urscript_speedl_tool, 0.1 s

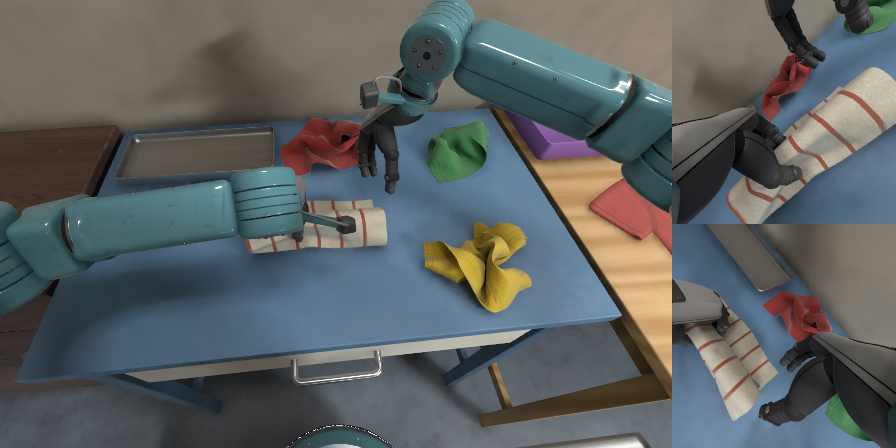R 71 383 372, 4 90 -42, -34 41 85, 65, tips 15 7 124, 21 87 126, 4 86 125. L -66 448 320, 0 100 2, 10 2 -100, 19, tips 16 -25 125, 21 -59 125, 4 -59 126. Base. Head -6 54. Camera 1261, 0 81 58, 100 0 0

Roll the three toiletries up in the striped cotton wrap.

speedl(in_tool([0.000, 0.000, 0.000, 0.00, 0.00, 0.00]), a=5) # right
rq_move(84) # right
set_thumb([0.000, 0.000, 0.000]) # right
set_index([0.000, 0.000, 0.000]) # right
set_middle([0.000, 0.000, 0.000]) # right
speedl(in_tool([-0.004, -0.011, 0.024, -0.39, -0.02, 0.00]), a=5) # left
rq_move(245) # left
set_thumb([0.000, 0.000, 0.000]) # left
set_index([0.000, 0.000, 0.000]) # left
set_middle([0.000, 0.000, 0.000]) # left
set_base([0.000, 0.000, 0.00])
set_head([0.00, 0.00])
